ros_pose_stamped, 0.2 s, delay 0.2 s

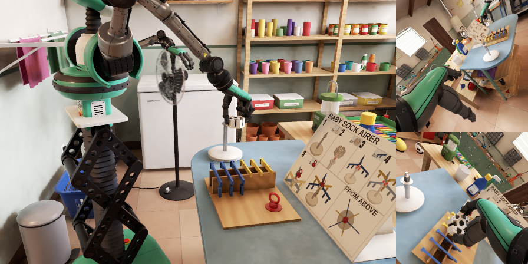R 344 -468 243, -1 0 -100, 99 -16 -1, 50, tips 15 13 124, 23 78 126, 6 78 125, -10 42 57, -22 42 51. L 495 222 305, 8 -24 -97, -33 91 -26, 96, tips 15 12 123, 21 -106 124, 4 -106 125, -13 -107 122, -28 -104 102. Base. Camera -300 -1296 585, 48 81 -35, 86 -51 -1
right_pose: {position: {x: 0.3438, y: -0.4677, z: 0.2426}, orientation: {x: -0.760, y: -0.650, z: 0.002, w: 0.004}}
right_gripper: {position: 0.0496}
right_thumb: {thumb_x: 0.0150, thumb_y: 0.0132, thumb_z: 0.1245}
right_index: {index_x: 0.0234, index_y: 0.0777, index_z: 0.1255}
right_middle: {middle_x: 0.0060, middle_y: 0.0780, middle_z: 0.1255}
right_ring: {ring_x: -0.0104, ring_y: 0.0417, ring_z: 0.0565}
right_little: {little_x: -0.0218, little_y: 0.0415, little_z: 0.0515}
left_pose: {position: {x: 0.4948, y: 0.2219, z: 0.3054}, orientation: {x: -0.171, y: 0.977, z: -0.128, w: 0.018}}
left_gripper: {position: 0.0960}
left_thumb: {thumb_x: 0.0150, thumb_y: 0.0120, thumb_z: 0.1231}
left_index: {index_x: 0.0211, index_y: -0.1057, index_z: 0.1242}
left_middle: {middle_x: 0.0040, middle_y: -0.1062, middle_z: 0.1253}
left_ring: {ring_x: -0.0125, ring_y: -0.1069, ring_z: 0.1215}
left_little: {little_x: -0.0281, little_y: -0.1044, little_z: 0.1022}
base: {forward: 0.0000, left: 0.0000, turn_left: 0.000}

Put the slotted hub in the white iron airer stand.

right_pose: {position: {x: 0.3951, y: -0.3680, z: 0.2705}, orientation: {x: -0.741, y: -0.671, z: 0.001, w: 0.006}}
right_gripper: {position: 0.0346}
right_thumb: {thumb_x: 0.0169, thumb_y: 0.0382, thumb_z: 0.1197}
right_index: {index_x: 0.0225, index_y: 0.0645, index_z: 0.1236}
right_middle: {middle_x: 0.0056, middle_y: 0.0657, middle_z: 0.1226}
right_ring: {ring_x: -0.0104, ring_y: 0.0426, ring_z: 0.0560}
right_little: {little_x: -0.0211, little_y: 0.0407, little_z: 0.0522}
left_pose: {position: {x: 0.4946, y: 0.2220, z: 0.3056}, orientation: {x: -0.171, y: 0.977, z: -0.129, w: 0.018}}
